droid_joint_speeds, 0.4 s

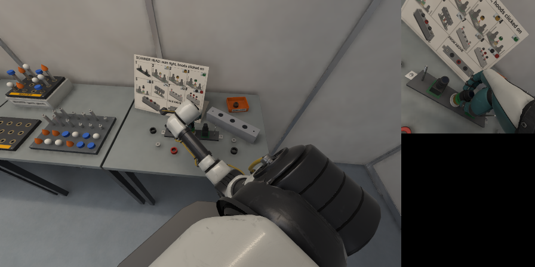R joints 12 10 94 -17 -80 46, 483 -368 909, 0 -1 -100, 68 -73 0, 25, tips 15 25 124, 24 64 125, 6 65 126, -10 43 56, -22 42 51. Torso joints 444. Base. Head -41 53. Camera 47 -53 1539, 45 -40 -80, -66 -75 0

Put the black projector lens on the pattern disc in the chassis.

[-0.02, 0.00, -0.06, -0.01, 0.07, 0.03, 0.89, -0.002, 0.001, 0.000, 0.000, 0.000, 0.000, 0.000, 0.000, 0.000, 0.000, 0.000, 0.000, 0.000, 0.000, 0.000, 0.000, 0.000, 0.000, 0.000, 0.00, 0.00]
